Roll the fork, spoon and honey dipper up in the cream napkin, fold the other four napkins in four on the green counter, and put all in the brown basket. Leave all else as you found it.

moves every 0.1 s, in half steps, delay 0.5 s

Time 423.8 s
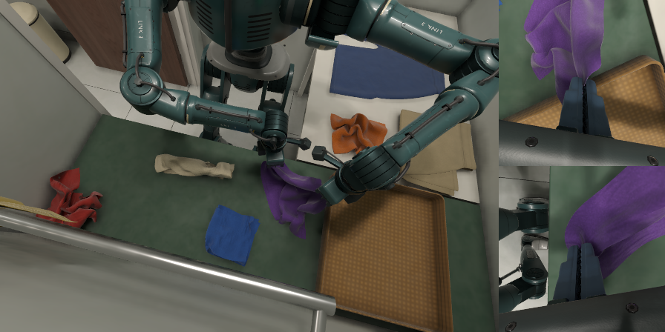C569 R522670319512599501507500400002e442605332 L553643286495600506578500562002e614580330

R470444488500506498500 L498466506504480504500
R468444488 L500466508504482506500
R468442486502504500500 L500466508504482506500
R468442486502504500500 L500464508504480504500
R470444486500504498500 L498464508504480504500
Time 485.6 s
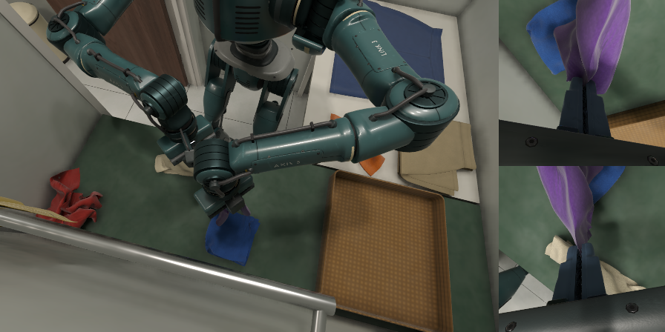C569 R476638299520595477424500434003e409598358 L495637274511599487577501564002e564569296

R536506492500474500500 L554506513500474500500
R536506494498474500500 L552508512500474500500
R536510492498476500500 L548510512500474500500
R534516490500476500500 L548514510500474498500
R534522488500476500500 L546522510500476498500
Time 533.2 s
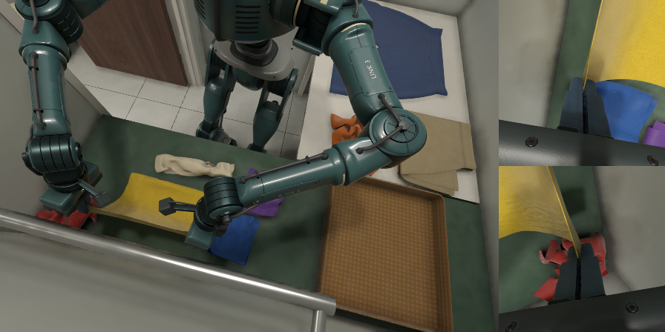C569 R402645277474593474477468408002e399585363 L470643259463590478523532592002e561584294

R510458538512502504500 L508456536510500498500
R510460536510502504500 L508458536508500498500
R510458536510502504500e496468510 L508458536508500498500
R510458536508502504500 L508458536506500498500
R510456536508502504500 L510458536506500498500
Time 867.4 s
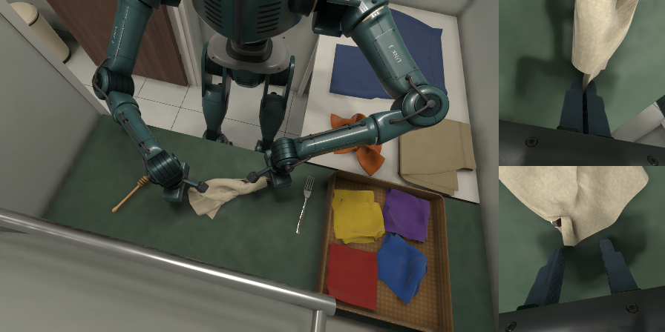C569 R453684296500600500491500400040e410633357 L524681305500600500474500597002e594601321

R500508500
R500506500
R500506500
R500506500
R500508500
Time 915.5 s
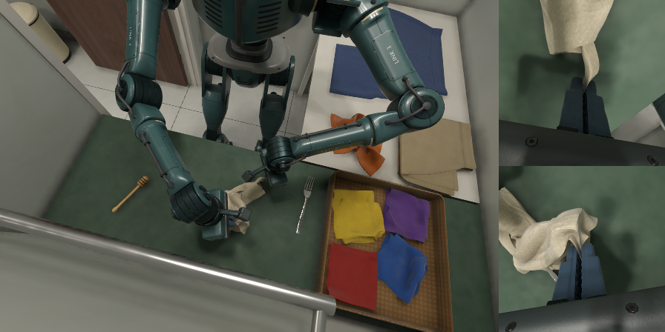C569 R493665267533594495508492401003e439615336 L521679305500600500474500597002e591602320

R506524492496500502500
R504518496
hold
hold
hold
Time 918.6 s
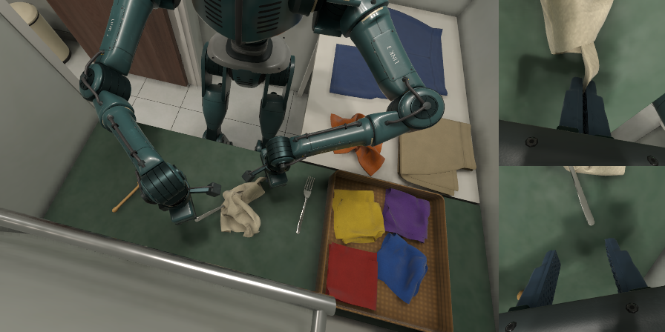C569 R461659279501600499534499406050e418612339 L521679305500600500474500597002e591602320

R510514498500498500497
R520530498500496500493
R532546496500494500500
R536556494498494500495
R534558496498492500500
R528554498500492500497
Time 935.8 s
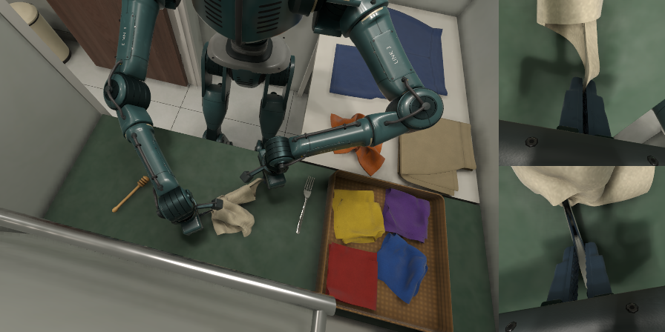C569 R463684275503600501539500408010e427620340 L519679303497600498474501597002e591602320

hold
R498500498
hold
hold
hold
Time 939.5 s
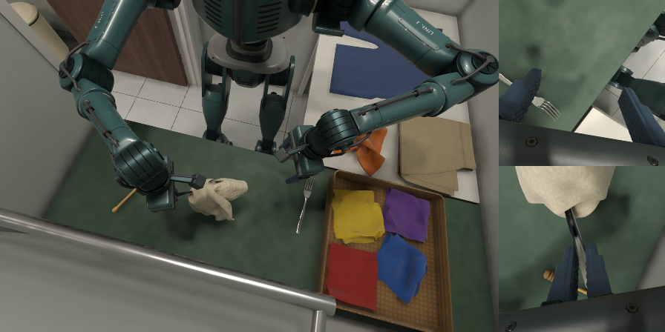C569 R454643284499600499514499401010e407603341 L528641304471596504485491598088e612587333

Re500500500 L498498500500500502503
hold
hold
R500500500500500500500 L500500500
hold
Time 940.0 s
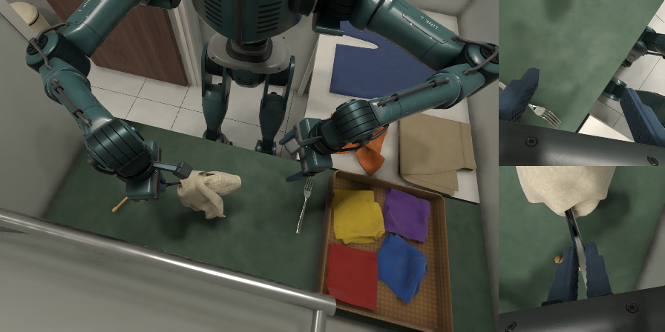C569 R450634286500600499508499400010e402595342 L526633302463593503486491599088e614586335

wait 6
L490496498
L478488494500500498500
R500500500 L466482490500500496500
L456478488498500496503
L452476486498500494500
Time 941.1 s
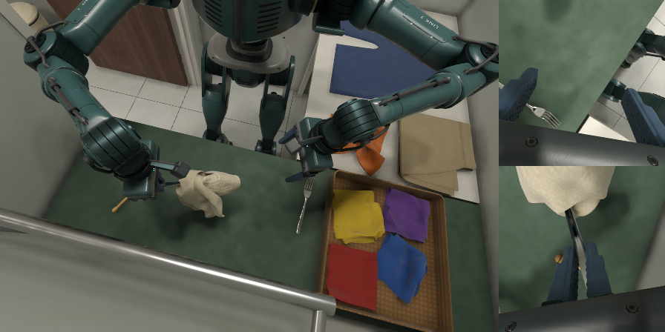C569 R450634286500600500508500400010e403595342 L526633302462593503486491599091e614586335

L452474484498502494505
L452476484
L452476486500500496500
L454476486498500496500
L454476486498502496503
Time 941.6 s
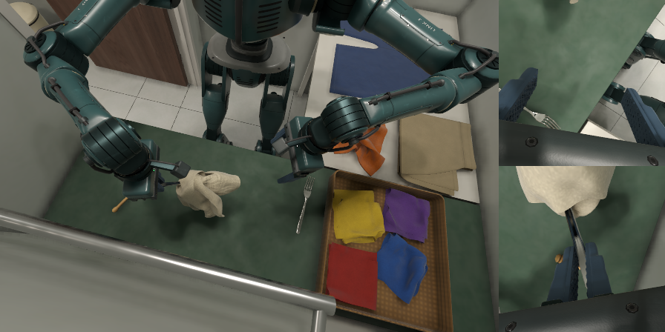C569 R450634286499600500508500400010e403595342 L518629300465594502486492599094e605584326

L458478488498502496500
L464480490500500496500e462478484
L472484492
L482490494498500498500
L492496496
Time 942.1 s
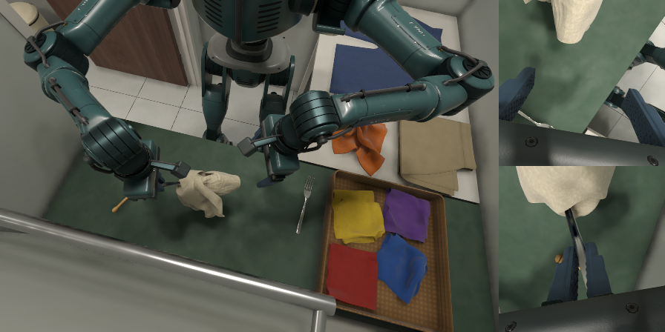C569 R450634286499600500508500400010e403595342 L505622296469595502487494599099e591580318

hold
hold
hold
R500500506500506500500e494490502 L502502500500502502500
R502500510500514500500e490486504 L506502498502504504500
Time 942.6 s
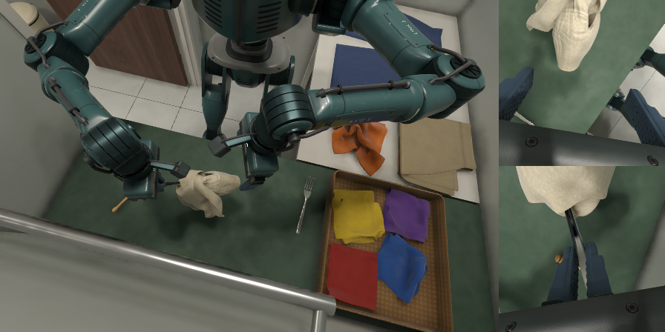C569 R450634286500600500508500400010e403596342 L497618294472596501487495599099e584576315

R502500516500522500500e488488506 L508502496502506506500
R502500520500526498500e486494508 L510502494502508508500
R502500522500528498500e488500508 L510504494502508508500
R502500522502530500500 L510506494502508508500
R502500522502528500500 L508506494502510508500
R502500520500528498500 L508508494502510508500
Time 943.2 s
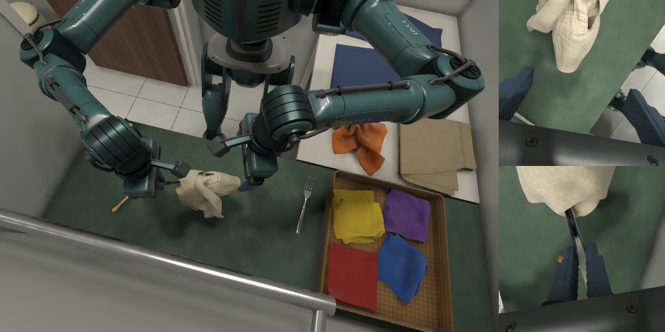C569 R450634288499600499501499400010e401593343 L498618294470595503490494599099e585578315

R504500520500530498500 L504508494502508508500
R504500522500530500500e490492506 L504508494502508508500
R504500522500528500500e488482506 L504508496502510508500
R504500520500528500500e490488506 L502510496502510508500
R504500520500530498500 L500510496500508508500
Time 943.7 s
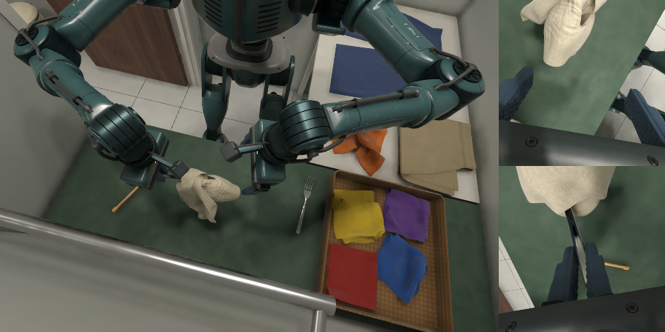C569 R451634294499600500475500403010e398594345 L500620292463593507499492600099e589581317

R504500520500530498500 L498510498500508508500
R506500520500528498500 L498510498500508508500
R506500520500528500500 L496510496500506508500
R506500518502530500500 L496514494498506508500
R506498518500530500500 L494514494498506510500
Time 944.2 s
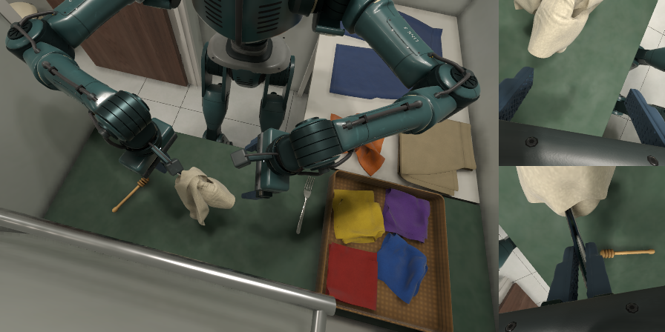C569 R452634299499600500449499414010e395593347 L501622291457590512508490599099e591585318

R506500518500528500500 L494514496498506510500
R506500520500528500500 L494516498498506508500
R506500520500530500500 L492518496498506508500
R506500518500530498500 L490518496498506508500
R506500518500528498500e490486506 L490518496498508510500
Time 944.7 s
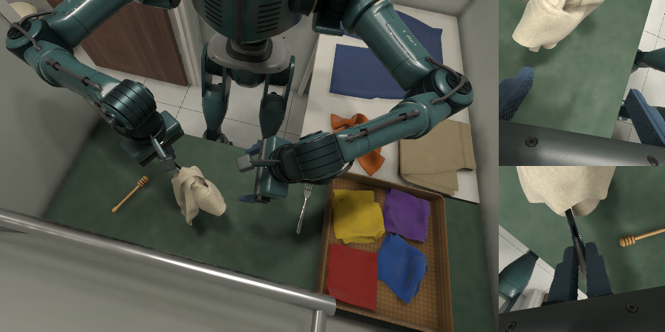C569 R453634304500600500427500432010e394594348 L500625289451586514515492599099e592589318

R506500518500528500500e490474504 L488520496498508510500
R504498518500528500500e496484502 L488520498498506508500
R504500518500528500500e498496502 L488520498498506508500
R504500516500526500500 L486520498498506508500
R504500514500524500500 L488518498500504508500
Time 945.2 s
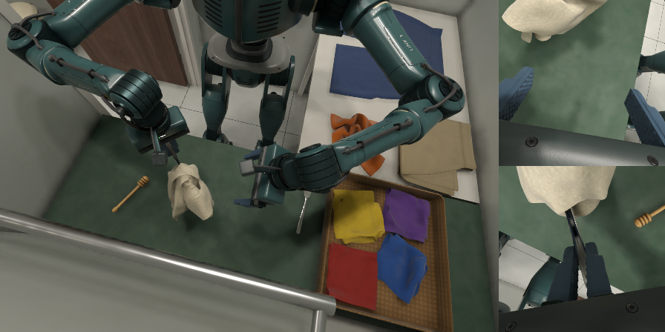C569 R455634310500600500411500454010e393594349 L498630288445582516522495598099e592593319

R504498510500518500500 L490512498500504506500
R504500508500512500500 L494510498
R502500504
hold
hold
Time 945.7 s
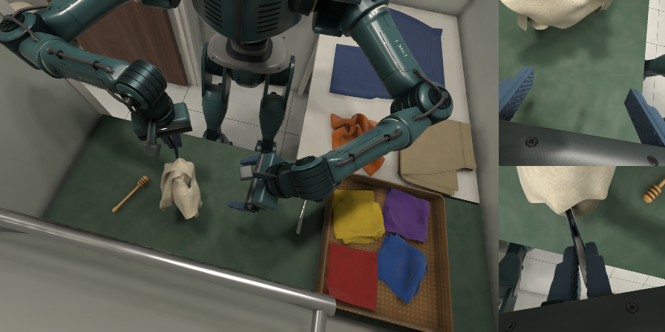C569 R456634314500600500402500479010e392592350 L494635288440578518528499596099e590598319

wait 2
L494500502500496504500
L486502502500490508494
L478504502500482512500
L472504502500478514490
L468504504500476514500
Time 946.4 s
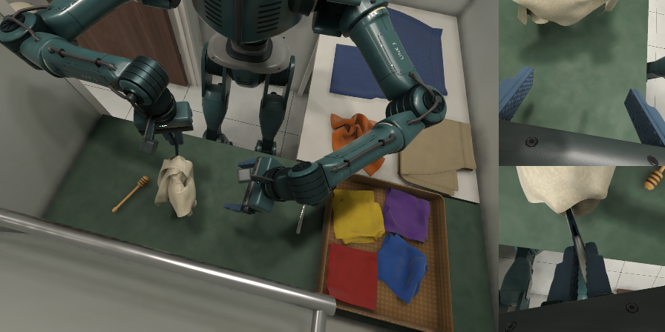C569 R456634316500600500401500486010e392592350 L493637287439577519529499596099e590599319

L468506504502476514496e508508506
L470506502502476516500
L472504502500476516496
L474504502500478514500
L478502502500482512500
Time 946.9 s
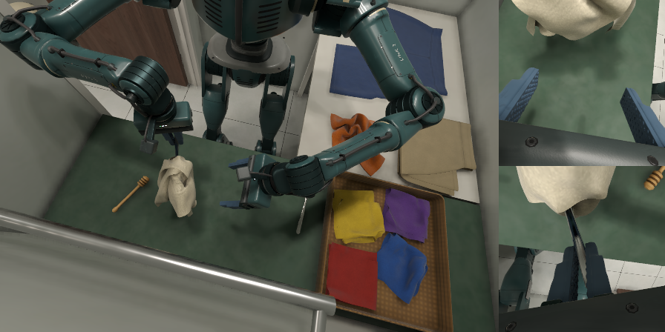C569 R456634316500600500401500486010e392592350 L487638288429570508513502599089e592602321

L482502502500486510500
L488502502502490506500
hold
hold
L500500500
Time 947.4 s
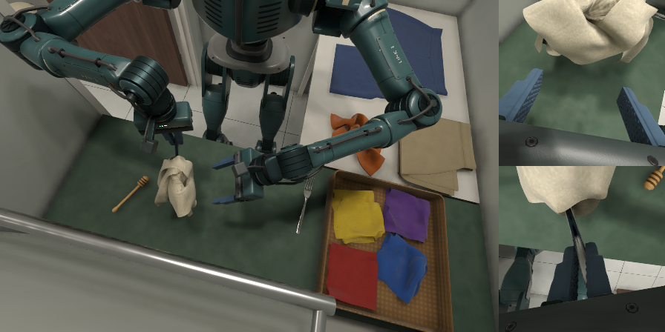C569 R456634316500600500401500486010e392592350 L480639288420559493492501600081e593605322

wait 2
L492504498498500500497
L484510496
L476518494
L470522494500500500497
L468522494
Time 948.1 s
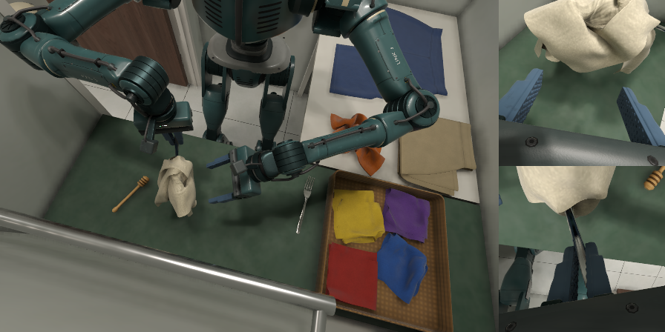C569 R456634316500600500401500486010e392592350 L478639289419557490488500599081e593606322

L468522496
L470522496
L474518496
L480512498
L486508500
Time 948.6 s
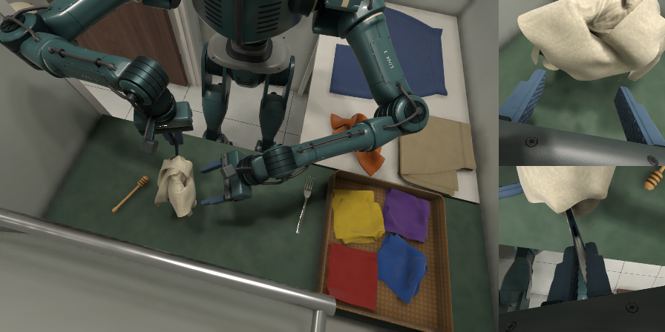C569 R456634316499600500401499486010e392592350 L472644287419557490488501599075e587609320

hold
L498502498
hold
hold
hold
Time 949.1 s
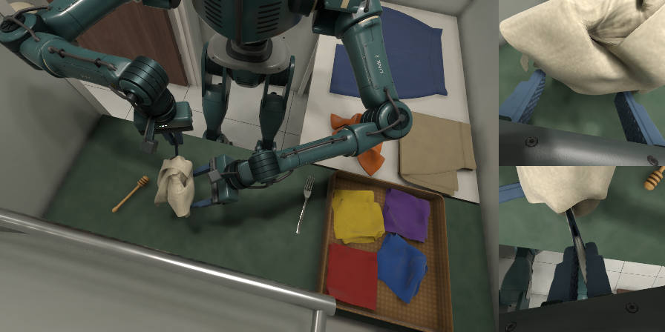C569 R456634316499600500401500486010e392592350 L465648287419557490488501599075e580611319

L502500502500500500487
hold
L500500500
hold
hold
hold
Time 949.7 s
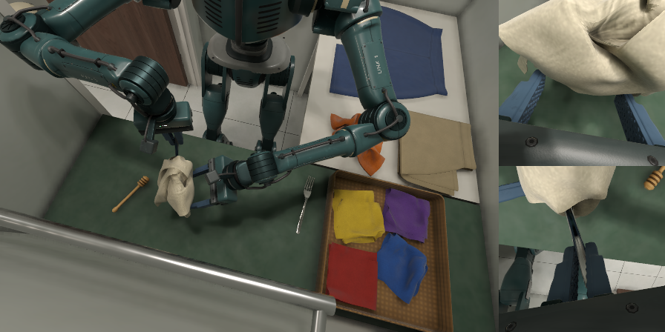C569 R456634316500600500401500486010e392592350 L465648286419557490488501599074e580612319

L500500500500500500490
L500500500500500500490
L500500500500500500490
hold
hold
hold
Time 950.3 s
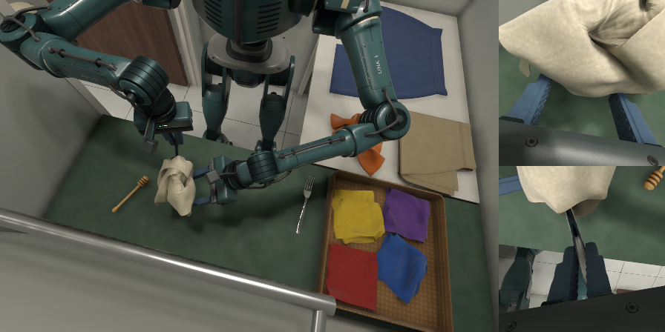C569 R456634316500600500401500486010e392592350 L465648286419557490488501599059e580612319

L500500500500500500490
hold
L500500500500500500497
hold
hold
hold
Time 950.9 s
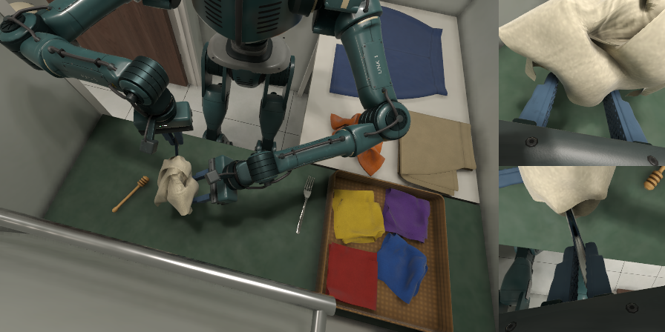C569 R456634316500600500401500486010e392592350 L465648286419557490488501599040e580612319

L500500500500500500490
hold
L500500500500500500497
hold
hold
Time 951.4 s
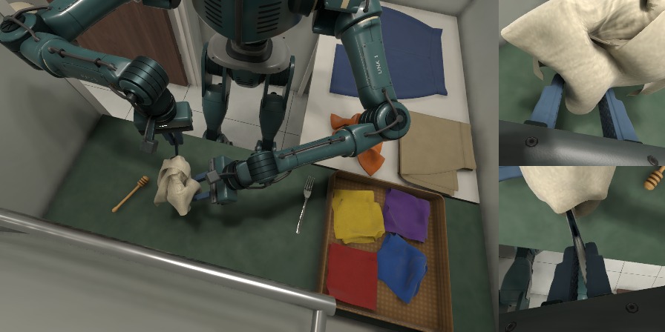C569 R456634316499600500401500486010e392592350 L465648286419557490488501599037e580612319

hold
L500500500500500500490
hold
L500500500500500500497
hold
hold
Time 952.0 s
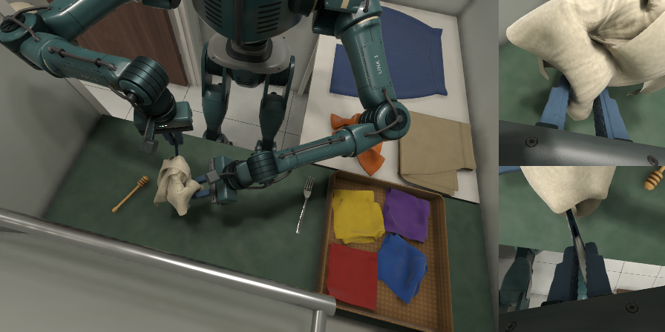C569 R456634316500600500401500486010e392592350 L465648286419557490488501599025e580612319

hold
L500500500500500500493
L500500500500500500493
hold
L500500500500500500495
hold
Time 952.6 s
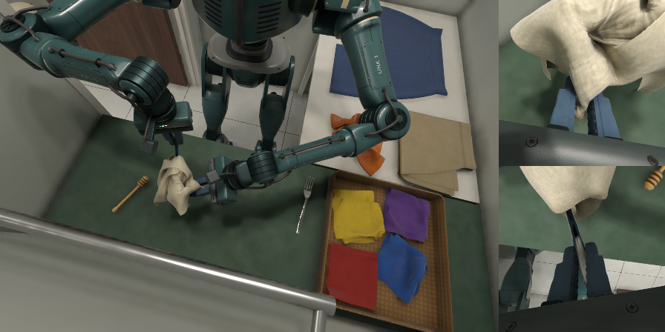C569 R456634316499600500401500486010e392592350 L465648286419557490488501599013e580612319

hold
hold
hold
hold
hold
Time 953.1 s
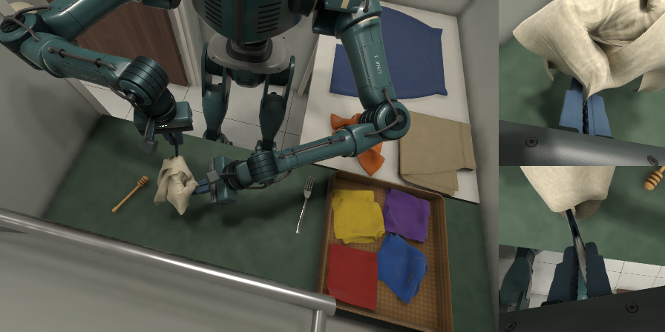C569 R456634316499600500401500486010e392592350 L465648286419557490488501599002e580612319

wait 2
R500508500 L510504500
R500516500 L522508500e520496506
R500526500 L534512500e528498510
R500534500 L540516500e532502514
R498538500498500498500 L538518502502500500500
R498540500 L534516502
R498540500 L532514502502502494500
R498540498500500500500 L528514504502504488500
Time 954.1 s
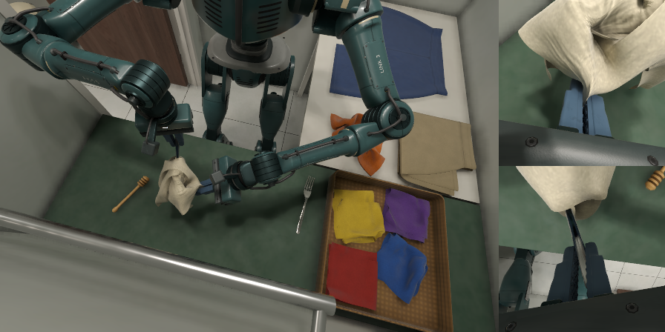C569 R457638316500600500401500486010e391594350 L469650286419557489488501599002e584611320

R498540498500498500500 L524514504502504486500
R496542498500500502500 L522514504502502486500
R496538500500500502500 L520510504500502486500
R496534500500498502500 L516508502500502488500
R494526498 L510506502500502490500
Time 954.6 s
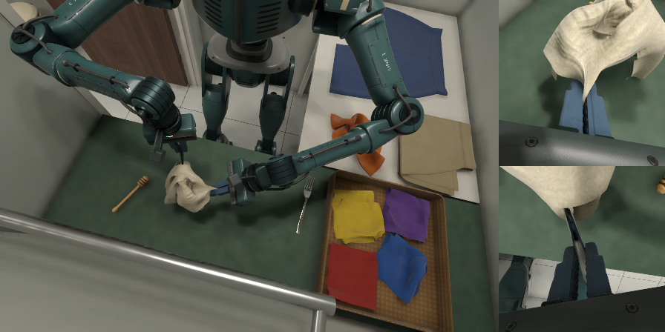C569 R457648316501600500401501483010e391599352 L478654287421561491489500599002e589611322

R494520500 L506502502500502494500
R494512500
L504498500
L504498500500500500500
hold
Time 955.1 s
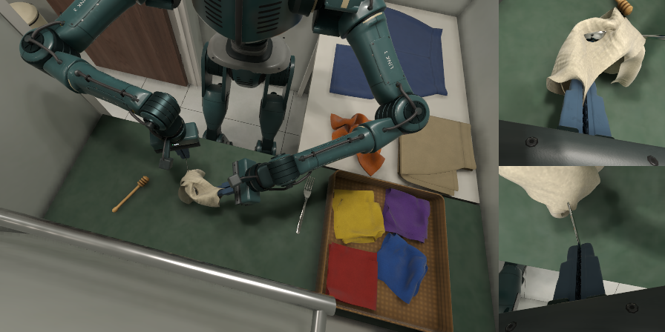C569 R457658316501600499402501479002e391603353 L482658288429570494491500600002e590609322

hold
hold
hold
L508496498
L512496498
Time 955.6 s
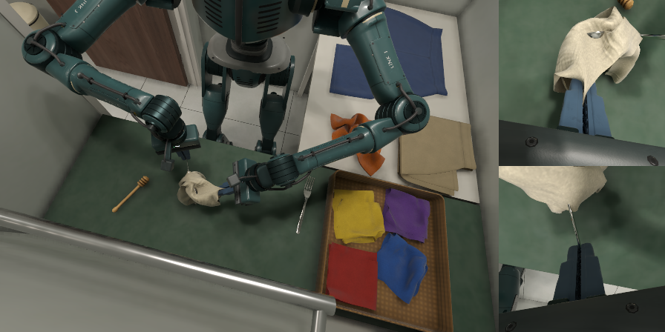C569 R457659316501600499402501479002e391604353 L482658288429571494492500600002e589609321

L514496498
L514496498
L516496498
L516496498
L516496498
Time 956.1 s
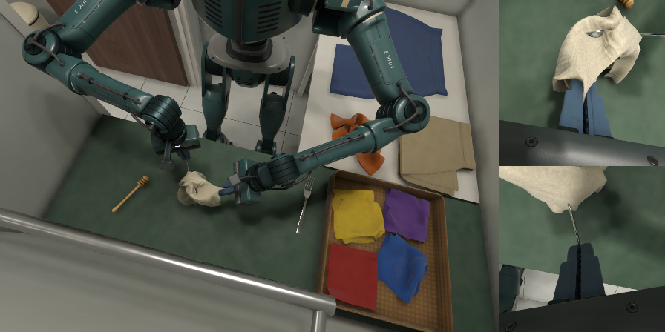C569 R457659316502600499402501479002e391604353 L483658288429571494492500600002e590609322

L516496498
L518496498
L518496496
R500500500500500500500 L496500500
L492500500
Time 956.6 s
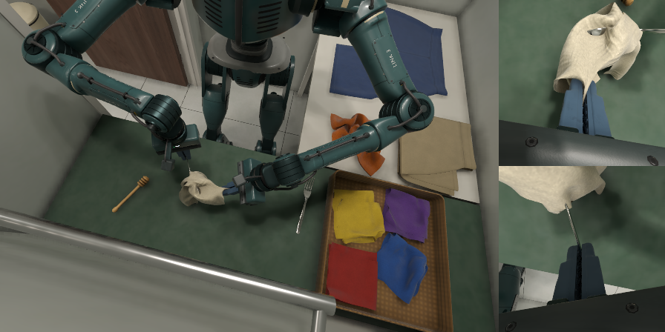C569 R458659316502600499402502478003e391604353 L486657288429571494492500600002e592608323

L498498498
hold
hold
hold
hold
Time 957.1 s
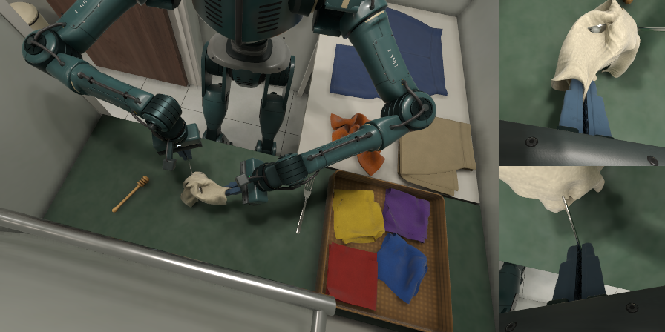C569 R458659316503600498403503475002e391604353 L486657288429571494492500600002e593609323

hold
hold
hold
hold
hold
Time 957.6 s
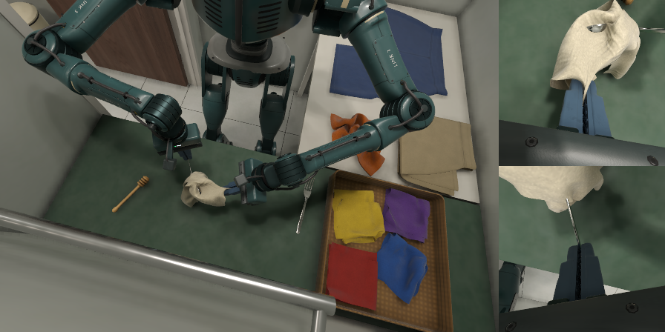C569 R458659316503600498403503475002e391604353 L486657288429570494492500600002e593608323

hold
R488502498502500504500 L502498500500502498500
R484504496502494504500 L500500500500504496500
R480508494502486504500 L496502502500508496500
R476510494502480504500 L496504504500510496500
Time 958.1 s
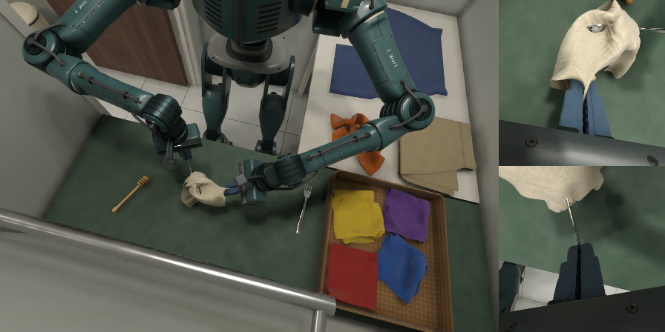C569 R458659316503600498403503475002e391604353 L486657288429570494492500600002e593608323

R476510492502476504500 L496504504500512494500
R478510492502476504500 L496506504500512494500
R480510490500476506500 L496508504500512494500
R480510490500474504500 L498508504500512494500
R482510490502472502500 L500506502500512494500
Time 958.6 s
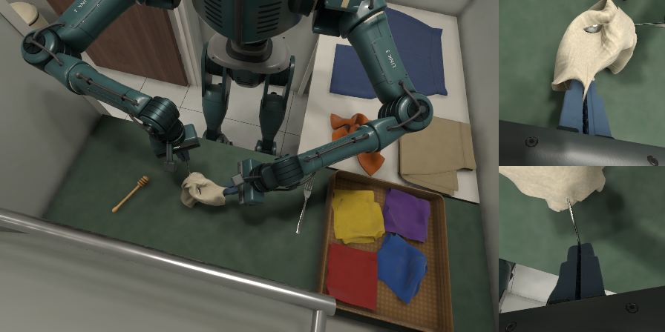C569 R455660315502600499407502463002e390604354 L485658289431573498497500600002e591608322

R486510490502472502500 L500508502500510494500
R488508490500474502500 L500508502500510496500
R488508490500474502500 L502508502498510496500
R486510490500472500500 L502508504498510496500
R488510490500472500500 L502510504500510496500
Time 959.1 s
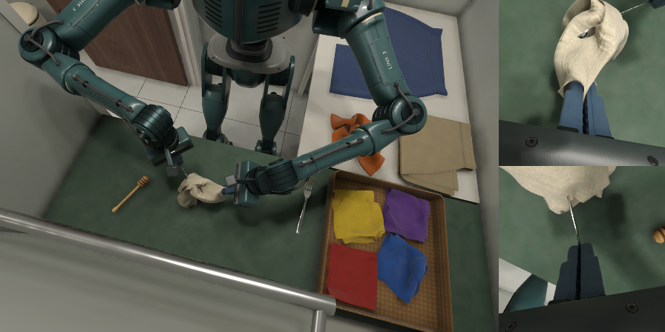C569 R450663312500600500419500441002e389603355 L484660290436577505508500600002e587608320

R488510490500472500500 L504510504500510496500
R490510488500472500500 L504510504500510496500
R490510488500474502500 L504512502498510496500
R492510490500474502500 L504512502498510496500
R492508490500476500500e502494496 L506510504500508496500
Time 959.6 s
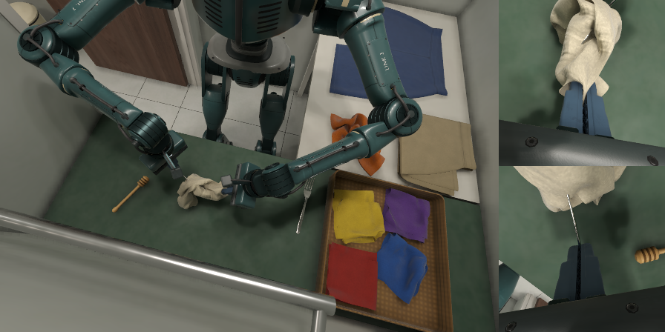C569 R447666309499600500438500422002e389603355 L485663291440579511517500599002e584609319

R492508490500478500500e502494496 L506508502500506498500
R494506492500482500500e502496496 L504506502500506498500
R496504496500490502500 L504504500
R496502498500496502500 L502500500500502500500
L502500500
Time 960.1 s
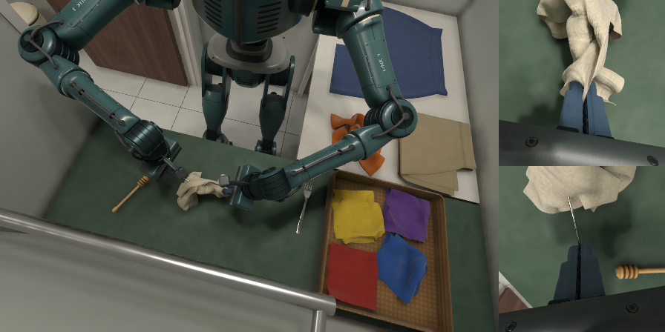C569 R445668306499600500459500409002e389603355 L486666292444581515526500597002e582610319

R498500500500500500500
hold
hold
hold
L504498498
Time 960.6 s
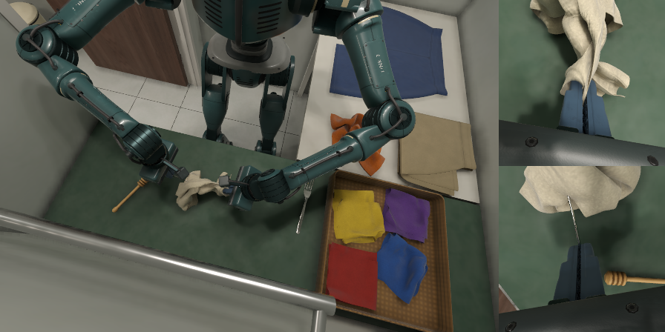C569 R444669305499600500468500405002e390602354 L486667292445582517529500596002e582610318

L508498498
L508500498
L510500498
L510500496
L510500496
